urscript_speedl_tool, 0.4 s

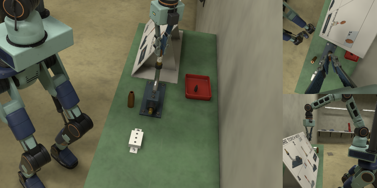R 119 636 930, -1 100 1, 88 0 47, 11. Base. Camera 828, 5 68 73, 100 -8 0

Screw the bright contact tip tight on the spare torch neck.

speedl(in_tool([0.000, 0.000, 0.000, -0.01, -0.01, 2.04]), a=5)
rq_move(255)
set_base([0.000, 0.000, 0.000])
